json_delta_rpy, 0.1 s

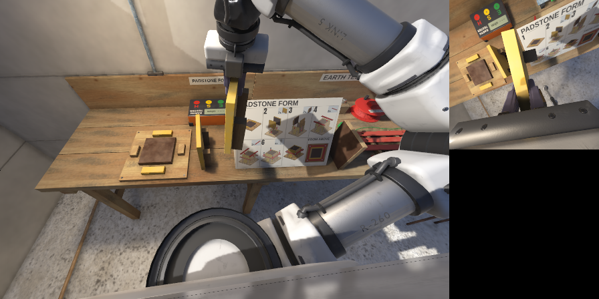R 595 -72 421, 25 -4 -97, -24 -97 -2, 18. Base. Camera 244 -9 648, 60 -7 -80, -11 -99 0

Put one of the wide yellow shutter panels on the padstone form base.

{"arm": {"grip": 0.00}, "base": {"forward": 0.8, "left": 16.6, "turn_left": -0.3}}
